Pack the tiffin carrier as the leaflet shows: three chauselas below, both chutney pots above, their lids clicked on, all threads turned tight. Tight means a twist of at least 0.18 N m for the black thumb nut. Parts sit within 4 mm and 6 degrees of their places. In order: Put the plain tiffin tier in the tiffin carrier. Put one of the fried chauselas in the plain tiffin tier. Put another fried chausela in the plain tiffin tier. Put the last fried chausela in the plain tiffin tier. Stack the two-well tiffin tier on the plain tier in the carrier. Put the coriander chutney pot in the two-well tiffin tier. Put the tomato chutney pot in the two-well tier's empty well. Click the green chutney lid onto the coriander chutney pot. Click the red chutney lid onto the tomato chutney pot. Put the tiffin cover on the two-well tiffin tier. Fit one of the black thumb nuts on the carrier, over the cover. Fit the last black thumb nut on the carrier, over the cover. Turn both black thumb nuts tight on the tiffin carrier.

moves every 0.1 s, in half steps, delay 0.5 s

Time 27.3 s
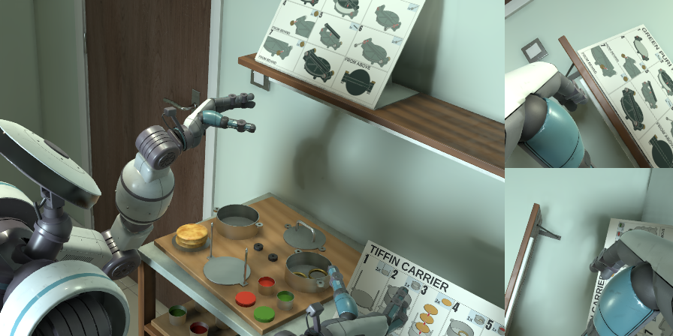C528 R574714546517485597596524486119t521486652i530630654m506630655e492815456 L512684678600491502503511401119t521514652i530370654m506370654e426799681

R500460500e503464507 L501460498e522472455
R500460500e503464507 L500460500e522470455
R500460500e501464506 L500460500e522470452
R500462500e500464507 L500462500e521470446
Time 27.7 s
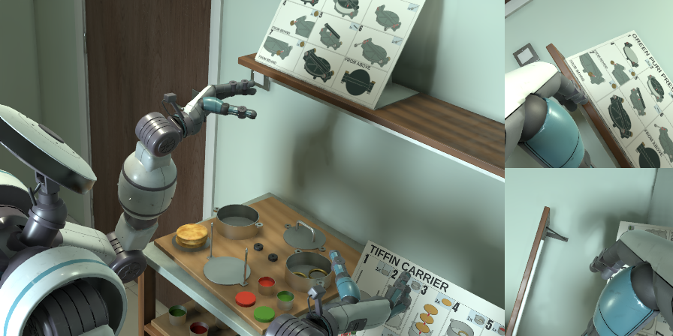C528 R573705547517485597596524487119t521486652i530630654m506630655e492807457 L511675678600490502503511401119t521514652i530370654m506370654e431795671

R500460500e500462510 L501462498e525468437
R500466500e495466511 L503468500e523472430
R502478501e486474512 L503480502e514478429
R502492501499500502500e490486510 L503494502499498502500e517490431
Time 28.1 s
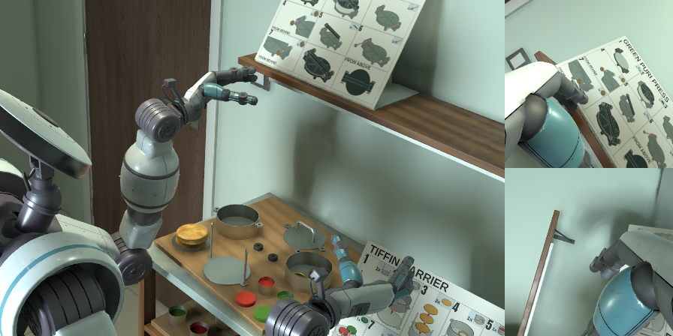C528 R573696546517485597596524487119t521486652i530630654m506630655e493799459 L511666678599490502503511401119t521514652i530370654m506370654e436789662

R502502501 L503504502e517498451
hold
hold
hold
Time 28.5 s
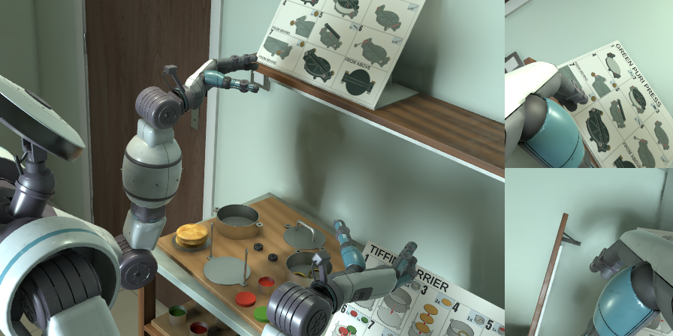C528 R573688546518485597596524486119t521486652i530630654m506630655e493791461 L512658678600490502503511401119t521514652i530370654m506370654e441782649

R497496500
hold
Ri501500500
Ri502500500m502500500
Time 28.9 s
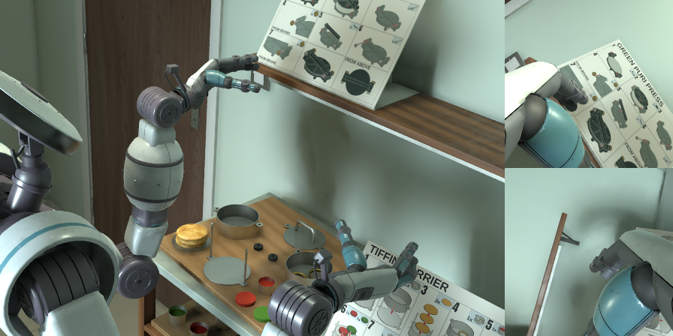C528 R574689547518486597596525486119t521486652i530630654m506630655e491790462 L512659679600491502503511401119t521514652i530370654m506370654e443781639

Ri503500500m503500500
hold
hold
hold
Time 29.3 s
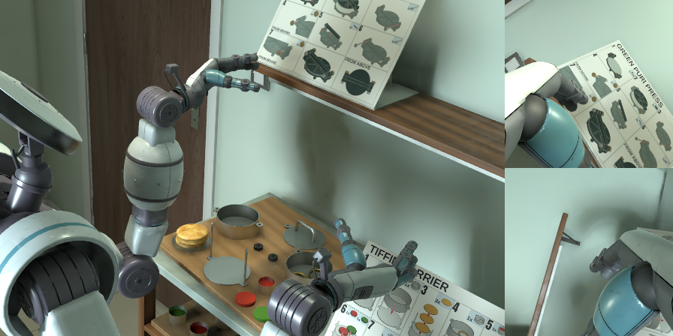C528 R574688547518486597596525486119t521486652i530630654m506630655e491790462 L512658679600491503504511401119t521514652i530370654m506370654e443781639

hold
hold
R492498504496496492500t500503501i501494501m500497500 L497520505503502507500t500497501i500503501m500503500e473508535
R484498508492490484500t500506501i501490501m500493500 L494542513506502516500t500494501i500507501m500507500e441514576
R476496513488486479500t500509501i500489500m500490500 L489558519509502526500t500491501i500510501m500510500e416512605
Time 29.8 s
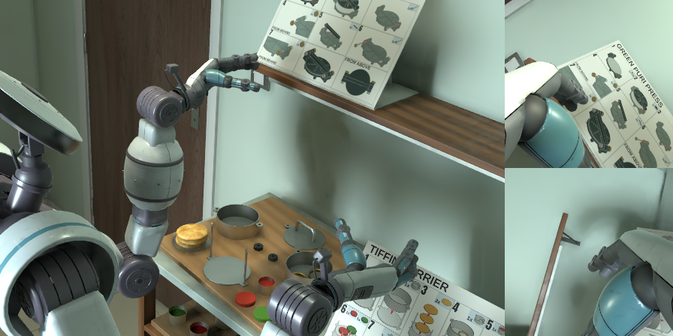C528 R574688547518486597596525486119t521486652i533629654m509630655e491790462 L512658679600491503504511401119t521514652i530370654m506370654e444781639

R471496514486484475500t500510501i500490500m500489500 L488564521511502530500t500489500i500510500m500511500e400504618
R471498514487482474500t500510500i500490500m500489500 L489570522511502530500t500489500i500509500m500511500e398500606
R472498512487482474500t500511500i500490500m500489500 L492576521511502533500t500489500i500509500m500511500e415504575
R472498512486482475500t500510500i500489500m500489500 L493578520510504534500t500490500i500510500m500511500e432506547
R472498512485482472500t500510500i500489500m501489500 L493580520512504535500t500489500i500510500m500511500e448512525
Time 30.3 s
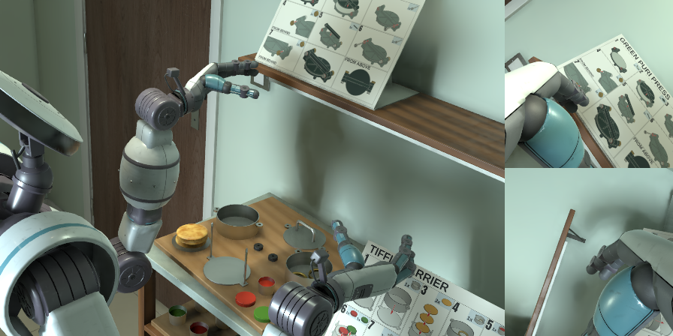C528 R571688548512489599598517490111t522491653i534621655m509625654e490790461 L512665680600499502502514401113t522509653i530376655m506375654e437783646

R471496514485482472500t500511500i500489500m501490500 L491580520512502535500t500489500i500510500m500511500e454514516
R470496515485482472500t500510500i500489500m500490500 L492582521512502535500t500489500i500511500m500510500
R470494515485480472500t500509500i500489500m500489500 L492580521512502535500t500490500i500511500m500510500
R470496515485480472500t500509500i500489500m500489500 L492584521512502535500t500491500i500511500m500511500
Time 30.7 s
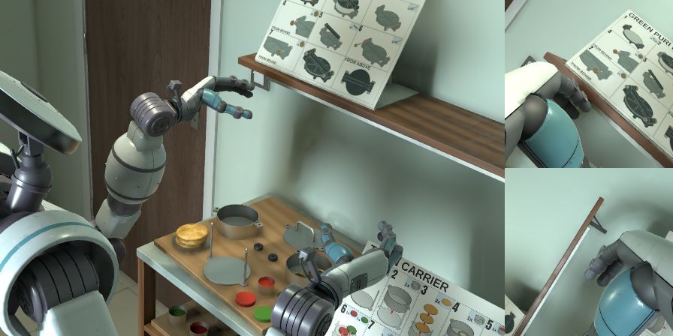C528 R564688551498499600600497502084t522504653i534608655m509611654e489788457 L509681685598522502497522403086t522495653i530389655m506389654e417784667

R470496515485480472500t500509500i500495500m500489500 L493582520512504535500t500491500i500511500m500511500
R470496515485482472500t500510500i500496500m500495500 L495582521512504535500t500491500m500511500e449494530
R468498517485482472500t500500499m500499500 L495582521512502535500t500491500i500506500m500505500e452490530
R468500517484480471500t500507499i500494499m500496499 L492582521512502535500t500501500m500501500
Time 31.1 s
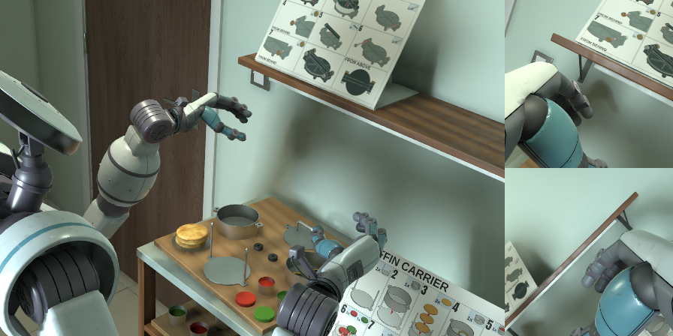C528 R557688554485512598596477517058t522517653i534594655m509598655e490784453 L508700689589546504489529405059t522482653i530402655m506403655e406787672

R470502515484480471500t500502500i500499500m500498500 L493582520512502535500t500493498i500509498m500503499
R474506513485482472500t500504500i500501500 L496582519512502535500t500499500i500502500m500502500
R475512511484482474500t500504500i500499500m500498500 L496584519512502535500t500499500i500502500m500501500e469490520
R476512513484482474500t500501500i500501500m499500500 L496584519513502534500t500492499i500504499m500503499e469488520
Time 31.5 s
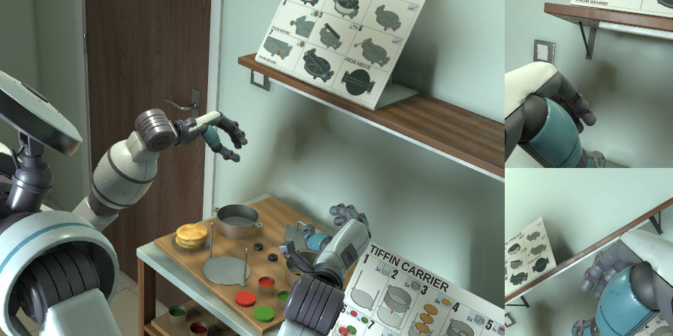C528 R550688557476528593586461534038t522528654i534585655m509587655e494780452 L506720694574567507478534408035t522471653i530415655m506416655e394787677

R475514514485480472500i500501500m500501500e523482506 L495584521513502534500t500499500i500499500m499500500
R475518514485480472500m500501500e521484508 L495584521512502535500t500498500i500500499m500501500
R476518513485482472500 L496588519512502535500t500503501i500496501m500499501
R477520511485482472500 L498590520511502533500
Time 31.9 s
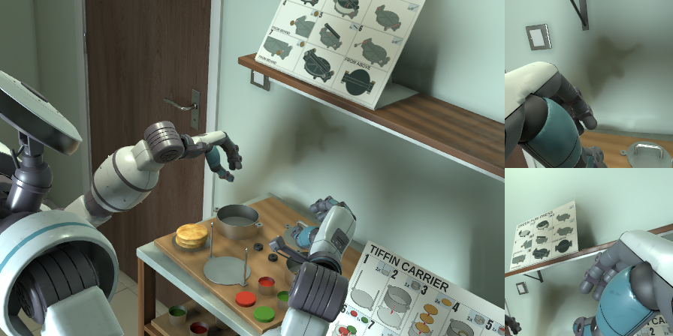C528 R543690560471544585570449550033t522531653i534584654m509585654e499776452 L504739699554583514468535412027t522467653i530420654m506419654e386786681

R477522511485482472500 L498578516507502525500
R476524513484482474500 L500560510504502512500
R477524511482482473500 L501536506501500506500
R477526511484480471500 L500512503502500501500
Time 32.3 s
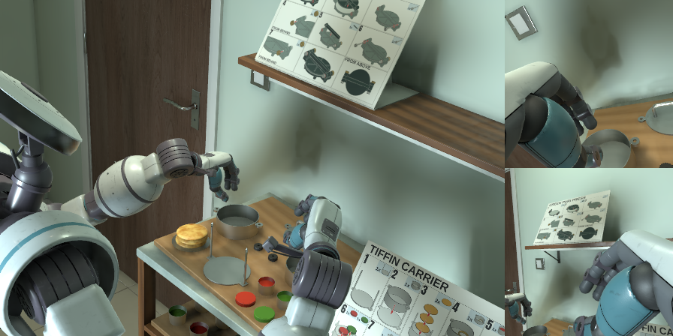C528 R538694563471560575550443565033t522531653i534584654m509585654e503772452 L502758704531593522458534416023t522464653i530421654m506419654e380783685

R477526511485480472500
R477526511485482472500
R477526511485482472500
R477526511484482474500
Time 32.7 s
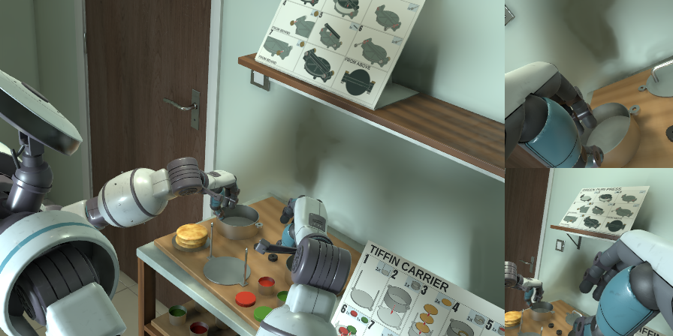C528 R533700565476574563528443577033t522531653i534584654m509585654e507767452 L501774707516595526452531418026t522466653i530419655m506419655e378784685

R481522509486486478500
R487516508490488483500
R492510504495492489500
R497502500500498497500
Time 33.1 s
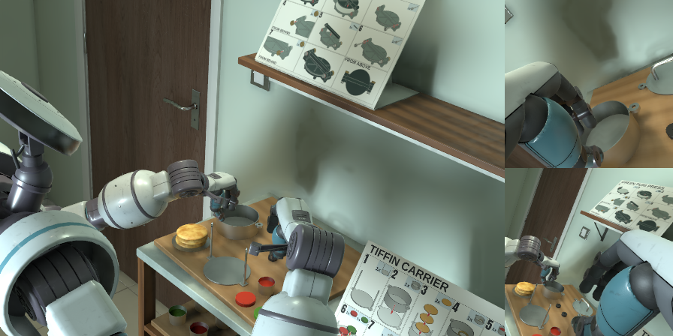C528 R528706567485585551504449586033t522531653i534584654m509585654e510761451 L501774707516595527452531418026t522466653i530419655m506419655e377785684

hold
R500500500
L500502500
L502520501e493502500
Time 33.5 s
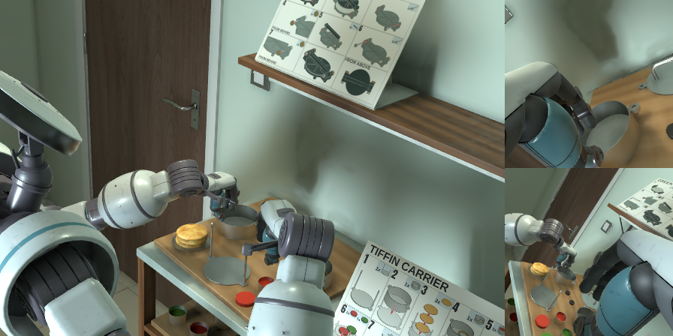C528 R525711569494591542488458590033t522531653i534584654m509585654e514755450 L501774707516595527452531418026t522466653i530419655m506419655e377785684

L504544501e486508495
L506554502
L505552503t500498500i500501500m500501500
L504544505500500500500t500495500i500505500m500505500
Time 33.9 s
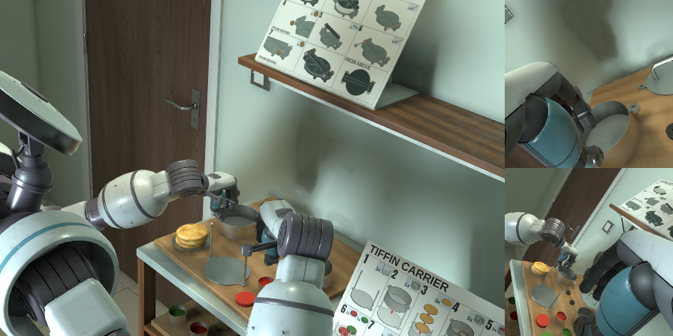C528 R525711569494591542488458590033t522531653i534584654m509585654e514755450 L501774707516595527452531418026t522466653i530419655m506419655e377785684

L504538505t500495500m500505500
L502524504t500495500i500506500m500506500
Lt500496500i500506500m500506500
Lt500496500i500506500m500506500
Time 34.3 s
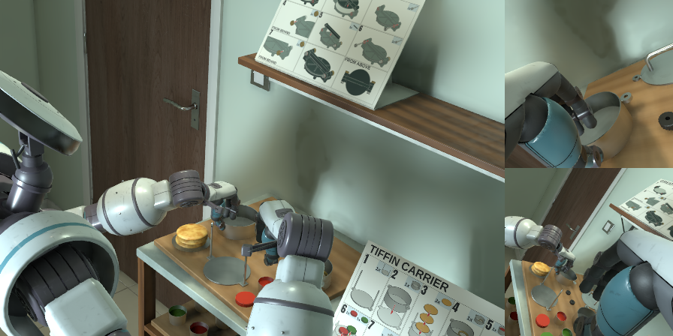C528 R525711569494591542488458590033t522531653i534584654m509585654e514756450 L502783707516595527452531418026t522466653i530419655m506419655e375786683

Lt500496500i500506500m500506500
Lt500496500i500506500m500500499
Lt499496500i500506500
Lt499495500m500498500
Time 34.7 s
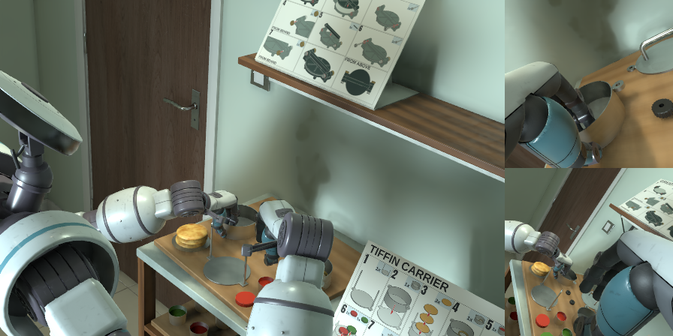C528 R525711569494591542488458590033t522531653i534584654m509585654e514755450 L503790708516595526452531418014t522460653i530425655m506425655e373789681

Lt500497499i500504498m500502500
Lt501488496i500509496m500505499
Lt503480492i499515493m500508497
Lt503477491i499517493m501507497
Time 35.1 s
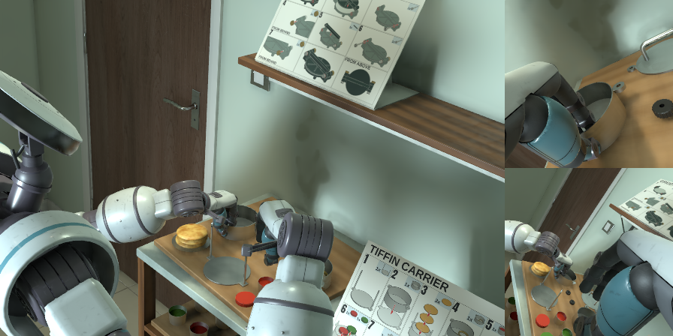C528 R525711569494591542488458590033t522531653i534584654m509585654e514755450 L502790708516595527452531418004t522455653i530432655m506430654e373789681

Lt503477491i499517493m501508497
hold
L501480498500502500500
L500454497e511482515
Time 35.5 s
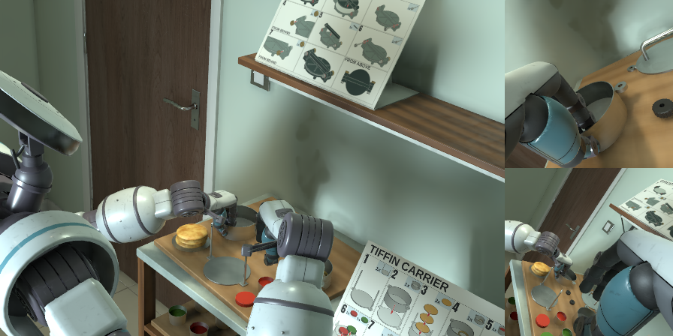C528 R525711569494591542488458590033t522531653i534584654m509585654e514756450 L502790708516595527452531418001t521453653i530434655m506431654e373789681

L497428493500504500500e515474523
L496410488500508500500e519470526
L496398482500512500500e525468527
L495394479500514500500e526464529
L493404465500514500500e527468524
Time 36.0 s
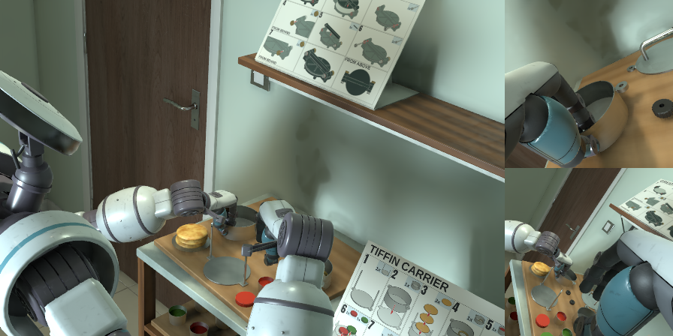C528 R525711569494591542488458590033t522531653i534584654m509585654e514756450 L503789708516595526451531418000t521452653i529434655m506431654e373788681

L489414450500514500500e526472516
L483446427500514500500e519490504
L481478406500514500500e511508491
L479500395499514502500e510518483
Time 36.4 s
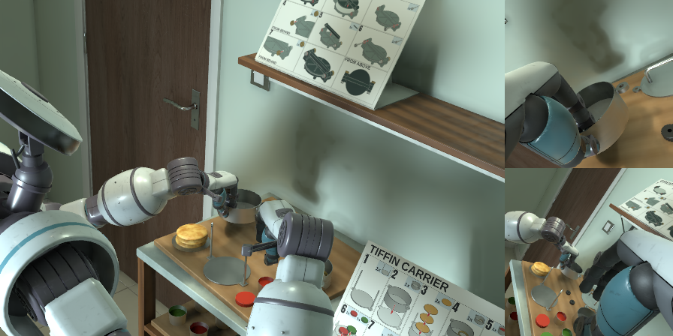C528 R525711569494591542488458590033t522531653i534584654m509585654e514755450 L502770706518595525447531421000t521452653i529434655m506431654e378782687

L479498395499514502500e514516480
L480504393499512502500e517520480
L481510396498512499500e516522477
L482530411498512499500
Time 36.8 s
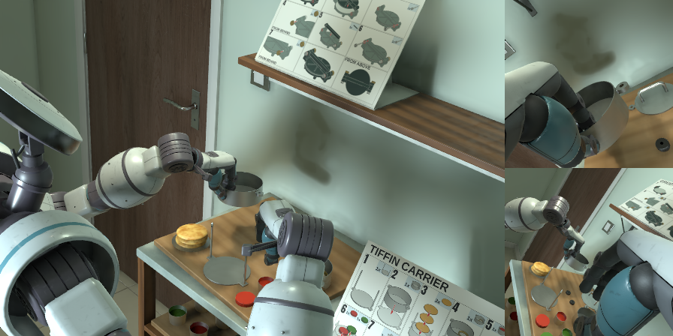C528 R525711569494591542488458590033t522531653i534584654m509585654e514755450 L500753695521595524439531428000t521452653i529434655m506431654e383777690

L486554434499510502500t504477491m500508496
L492562463499506502500
L498556486
L500534497
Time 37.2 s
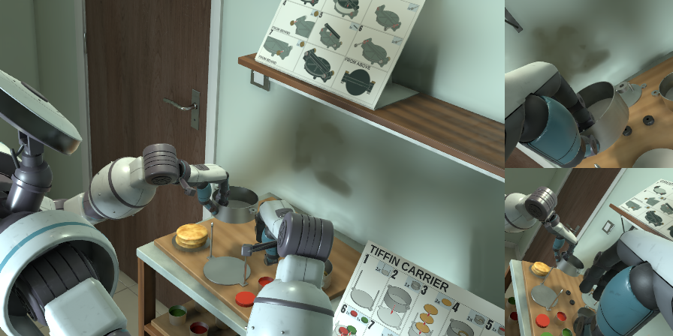C528 R525711569494591542488458590033t522531653i534584654m509585654e513755450 L495753672522595522431531434000t521452653i529434655m506431655e385781686

L500514500
hold
hold
L501500498502496497500
